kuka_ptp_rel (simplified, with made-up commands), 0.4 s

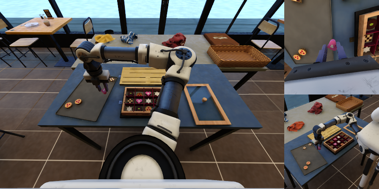R joints 28 103 -85 113 -76 89 86, 630 222 74, 0 1 -100, -1 -100 -1, 30. Torso joints 591. Base. Head 0 52. Camera 246 0 510, 62 0 -78, 0 -100 0

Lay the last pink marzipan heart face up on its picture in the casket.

PTP_REL {A1 15.56, A2 -3.71, A3 4.53, A4 10.80, A5 -0.79, A6 3.18, A7 -26.08}
GRIP(28.3)
